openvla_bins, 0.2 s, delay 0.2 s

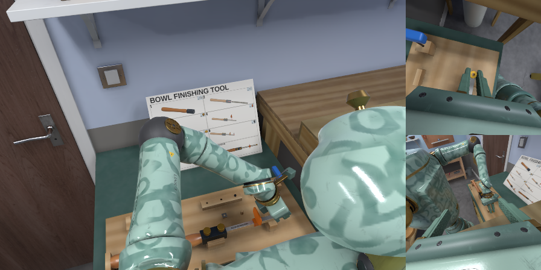R 444 30 557, -90 36 25, -6 -67 74, 110. L 246 236 855, 51 56 65, 28 61 -74, 14. Base. Camera 1664, -3 -77 -64

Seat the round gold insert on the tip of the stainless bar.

128 128 128 128 128 128 255 128 129 128 128 128 128 27 128 128 128
